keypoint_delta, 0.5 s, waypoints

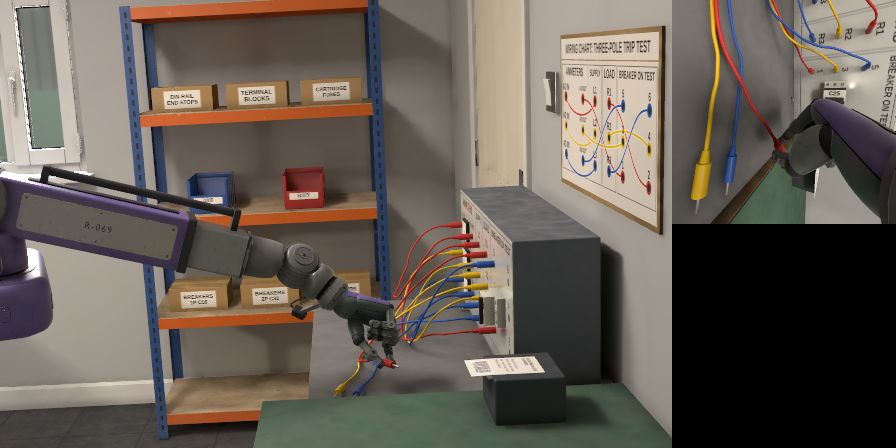R 60 534 1554, 28 76 -59, 88 4 47, 0, tips 15 36 122, 16 58 121, 7 33 70, -8 29 65, -17 31 57. Base. Camera 1391, -1 18 98, 100 5 0

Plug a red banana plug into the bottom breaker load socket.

R534495471559502539552502560t502515494i502487496m500500499r499500499l501500501 B500500500
